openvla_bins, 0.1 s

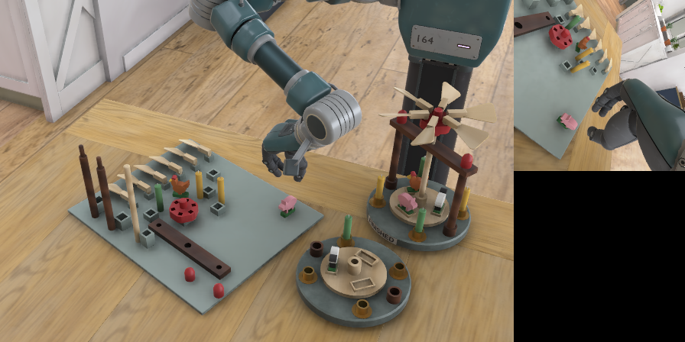R 60 2 1225, 17 59 79, -82 -36 45, 24, tips 15 27 124, 23 66 126, 6 66 125, -10 40 66, -22 39 60. Base. Camera 869, 0 -79 -62

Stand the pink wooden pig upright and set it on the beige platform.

128 128 128 131 133 130 63 128 128 128 128 128 128 128 128 128 128 128 128 128 128 128 128 128 128
